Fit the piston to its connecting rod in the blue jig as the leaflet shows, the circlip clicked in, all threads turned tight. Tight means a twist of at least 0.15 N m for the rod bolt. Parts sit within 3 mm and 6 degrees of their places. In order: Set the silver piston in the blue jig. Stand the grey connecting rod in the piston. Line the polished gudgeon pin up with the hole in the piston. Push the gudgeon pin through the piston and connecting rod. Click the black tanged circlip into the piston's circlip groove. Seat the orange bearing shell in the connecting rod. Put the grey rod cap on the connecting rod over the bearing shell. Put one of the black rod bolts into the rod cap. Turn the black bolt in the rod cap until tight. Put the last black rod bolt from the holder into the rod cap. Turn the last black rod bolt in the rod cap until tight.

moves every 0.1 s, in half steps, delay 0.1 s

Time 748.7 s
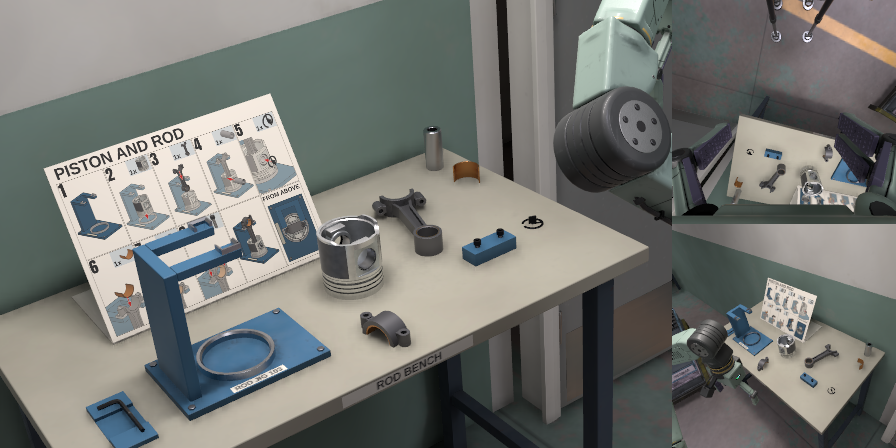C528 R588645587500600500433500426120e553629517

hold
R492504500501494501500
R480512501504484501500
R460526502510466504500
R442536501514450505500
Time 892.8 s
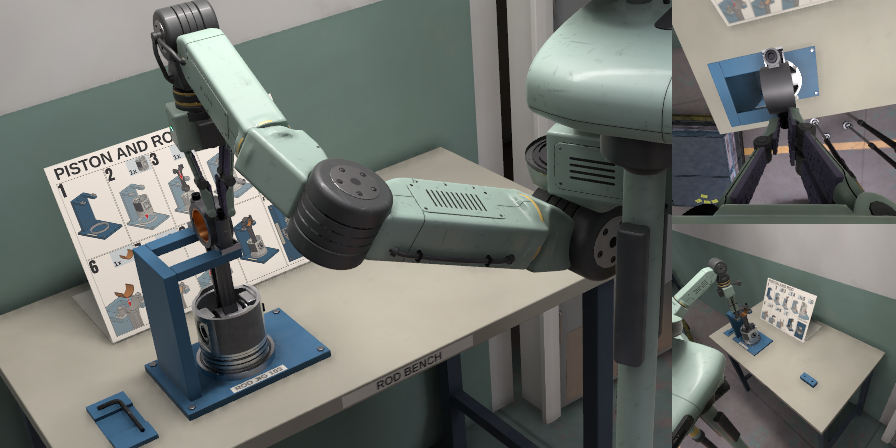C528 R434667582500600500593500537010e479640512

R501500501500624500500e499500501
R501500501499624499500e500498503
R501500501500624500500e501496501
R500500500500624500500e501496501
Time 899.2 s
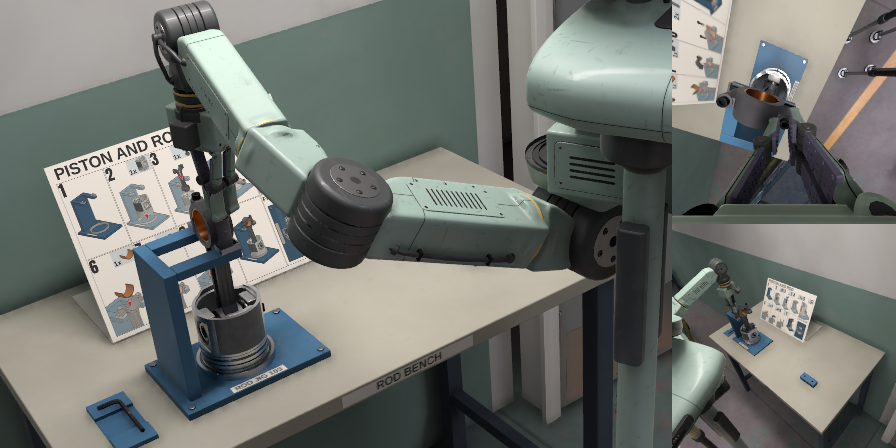C528 R434668582500600500573500431010e479640512

R501500501500624500500e503498500
R501500501500624500500e500500500
R501500501500626500500e504492498
R503500500499626499500e499502501
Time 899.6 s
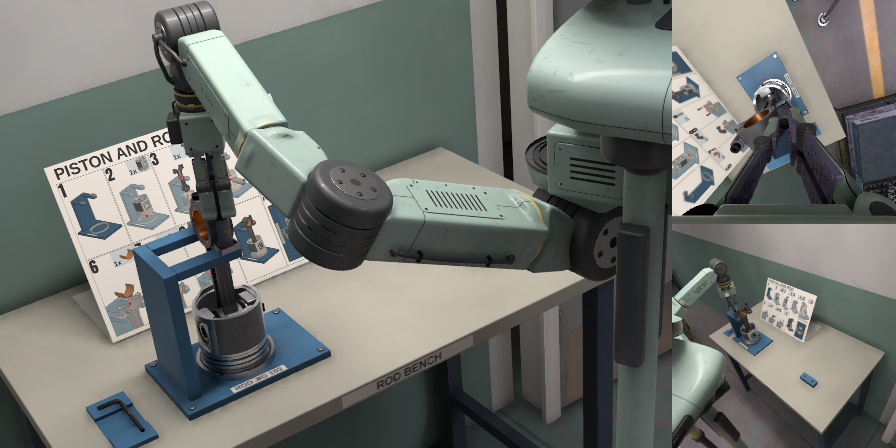C528 R434668583500600500493500400010e479640512

R503500500500618500510
R503500500500580500500
R500500500500530500500
R500498500499464499500
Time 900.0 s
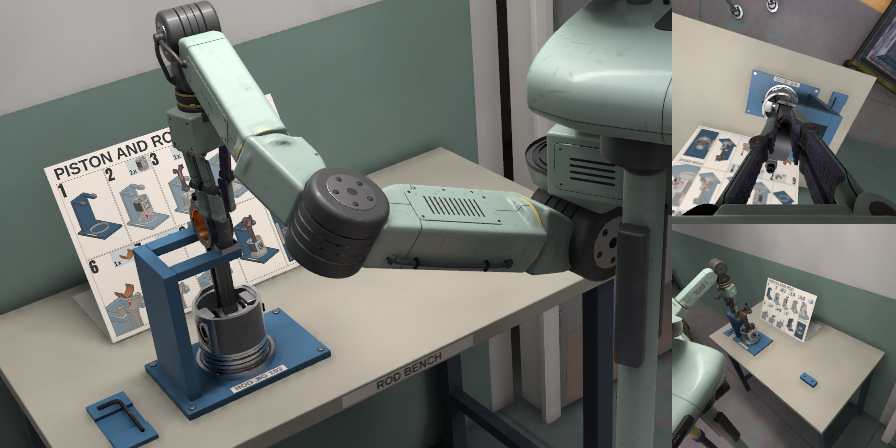C528 R434668583500600500431500427020e478642512

R499496501499408499500
R500498500500380500500e520460496
R499500499501376501500
R499500499500376500500
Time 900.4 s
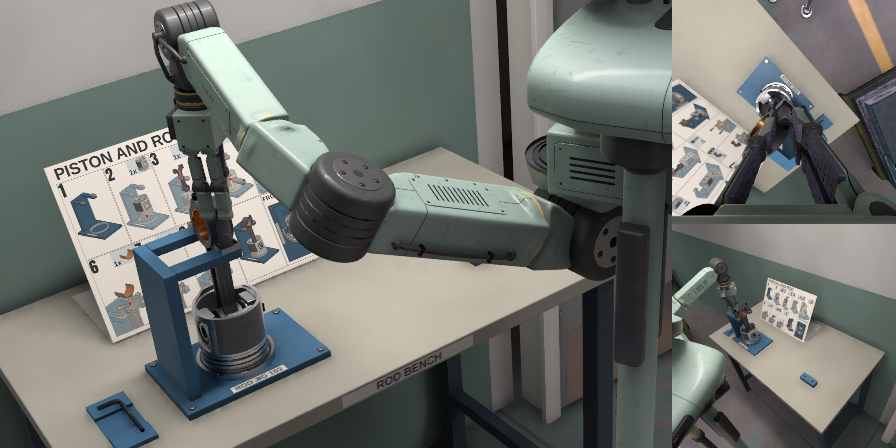C528 R434668583500600500477500403020e480638512

R499500499500374500500
R500498500500378500500e511484500
R500498500501376501500
R499500499501376501500e503498500
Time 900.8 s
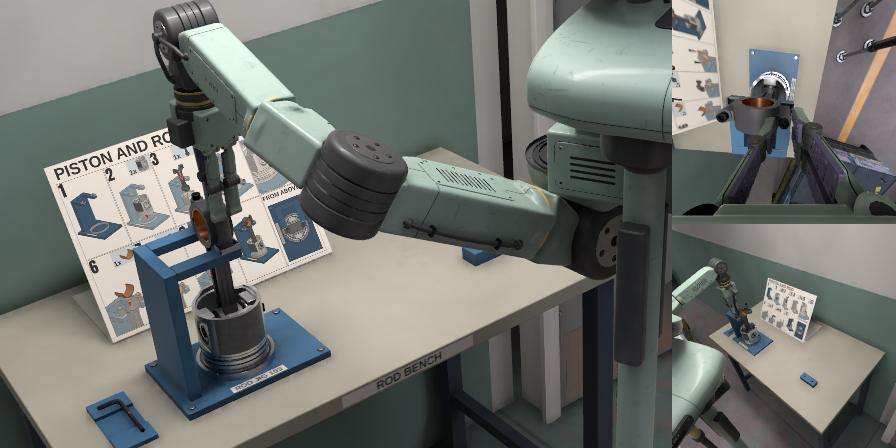C528 R434667583500600500570500428020e484631512

R500500497500374500500e501500499
R500502500500376500500e499504499
R500502500500386500500e501500499
R500502500500428500500
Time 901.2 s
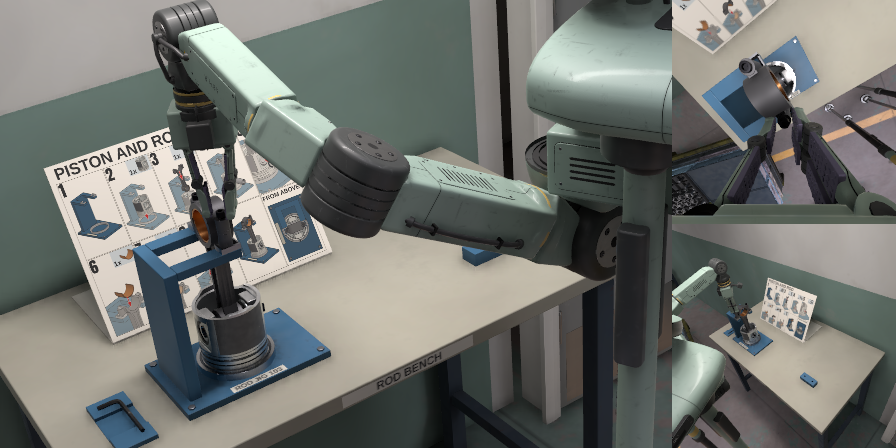C528 R434668582500600500600500509020e484631511

R500500500500470500500
R500500500500494500500
hold
R500500500
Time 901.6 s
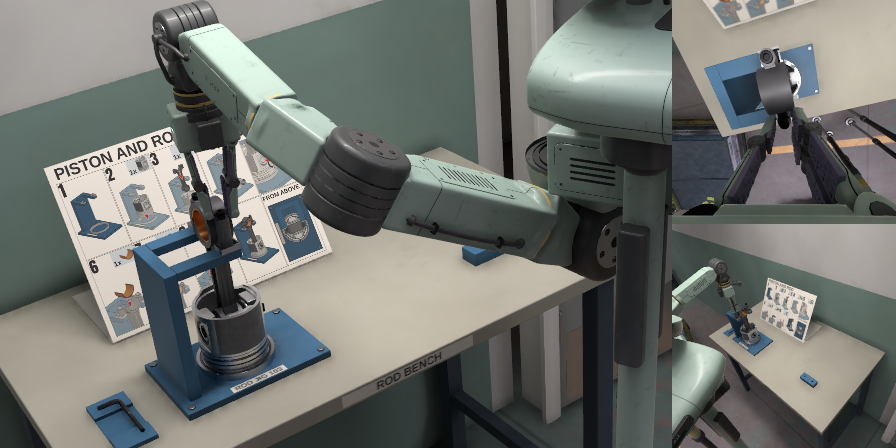C528 R434668582500600500595500532020e484630512

R500500500500500500480
R500498500500496500500
R500500500500500500500
R500500500500542500500
R500500500500592500500
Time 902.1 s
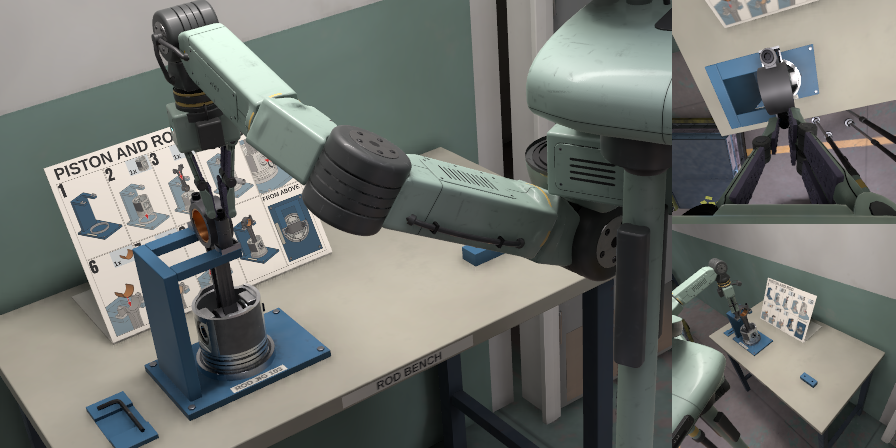C528 R434668582500600500595500532010e485630512

R500500500500620500500
R500500500500622500500
R500500500500622500500
R501500501500626500500e490516502
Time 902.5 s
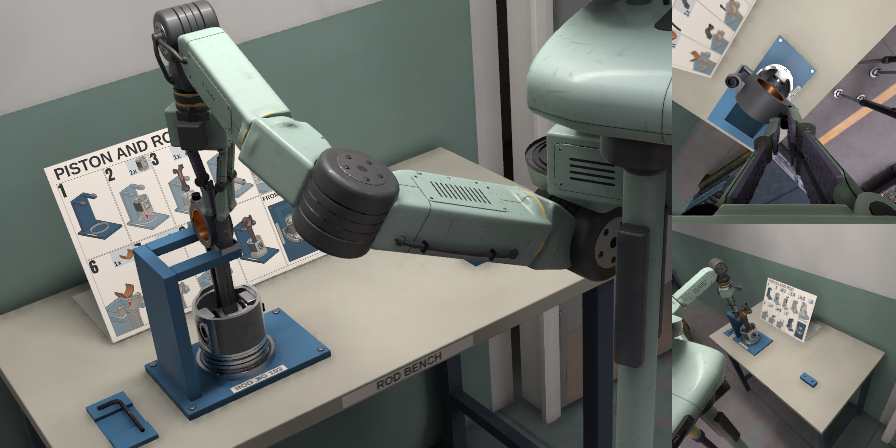C528 R434668583500600500592500460009e480637511

R503500500500624500500e494504503
R501500499500626500500e503492500
R501500499499622499500
R501500499499622499500e501496501
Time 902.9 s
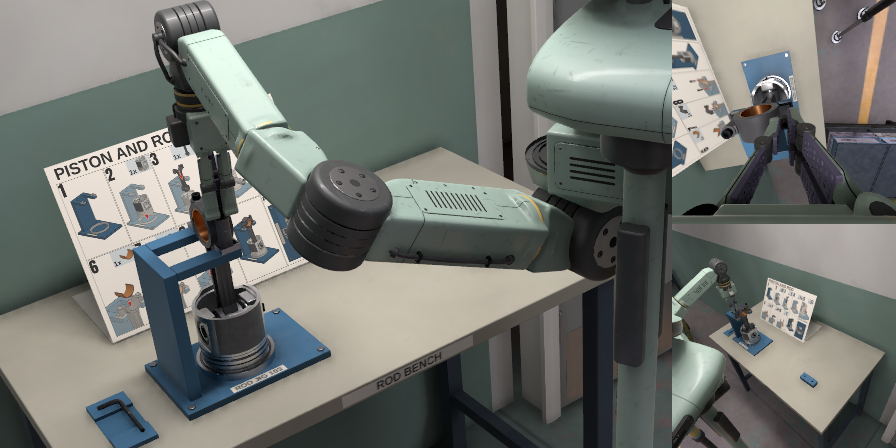C528 R434668583500600500524500403009e479640511

R501500499500624500500e500500500
R501500499500616500511
R501500499500578500500
R500500500500530500500
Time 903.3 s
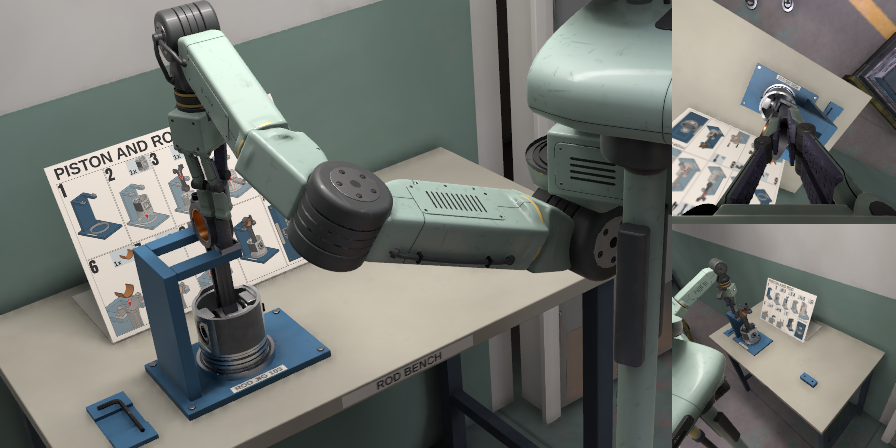C528 R434668583500600500442500418011e478641512

R501498501500464500500
R500498503500408500500
R500498500500380500500e521460498
R499498499500374500500
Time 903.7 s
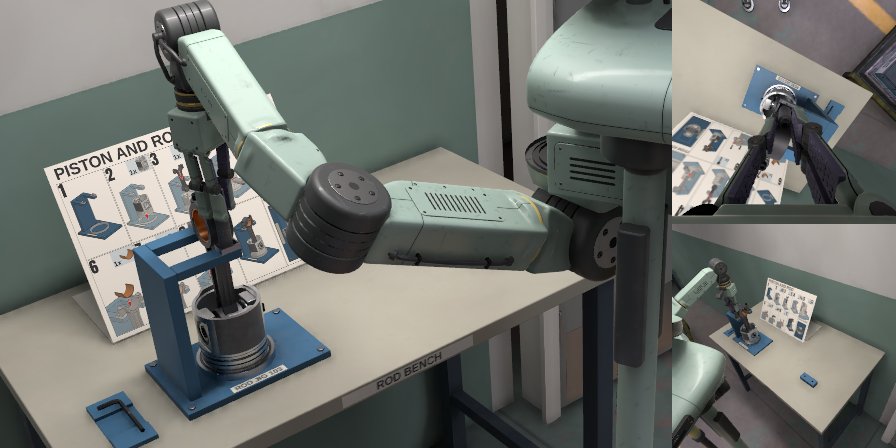C528 R434668583500600500456500410020e479640512

R499498499500374500500
R500500500500376500500
R499500499500376500500e510484498
R499500499500376500500
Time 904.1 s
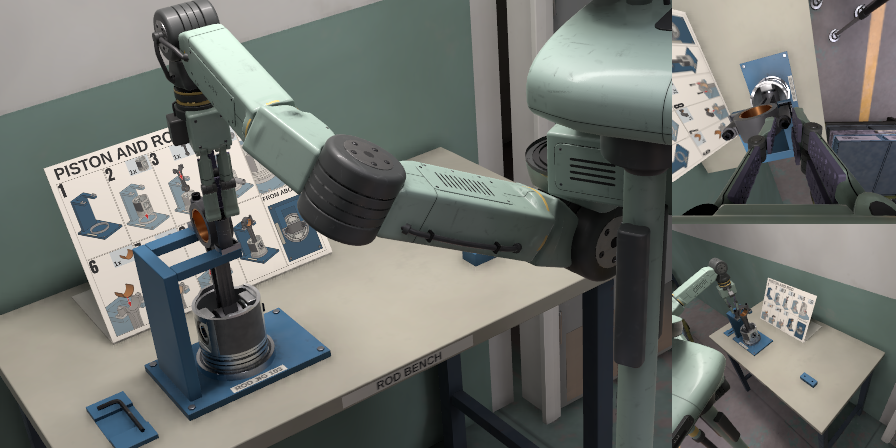C528 R434667583500600500532500405020e483632512

R500502500500376500500e501498499
R500500500500374500500e501500499
R500500500501376501500e500504497
R500502497501382501480e503500497
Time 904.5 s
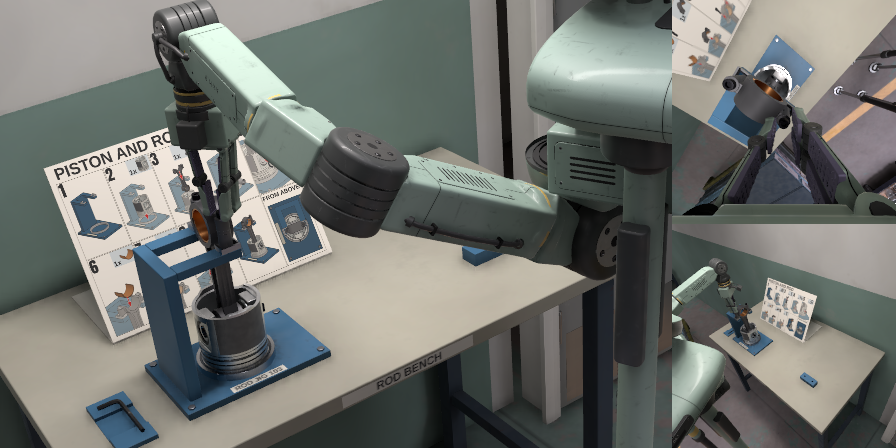C528 R434668582500600500597500476020e484631512

R501502499500422500500
R500500500500470500500
R499498501500538500500
R500500500500592500500
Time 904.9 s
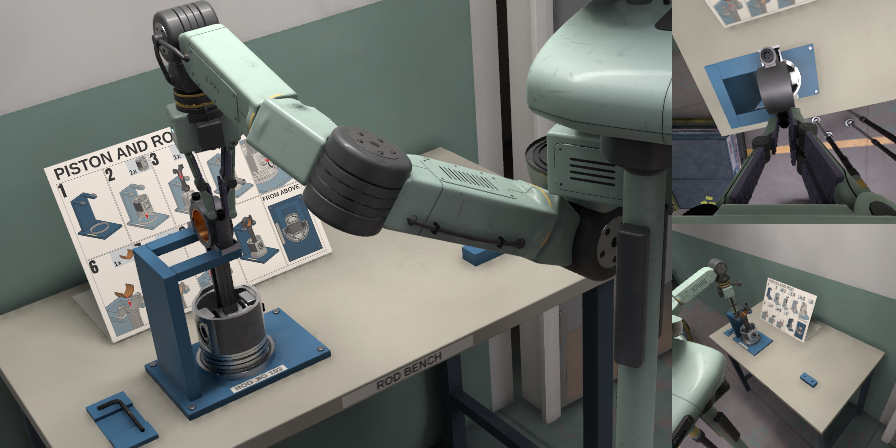C528 R434668582500600500594500533011e485630511

R501500501500620500500
R501500501500624500500
R501500501500626500500
R501500501499626499500e490516502
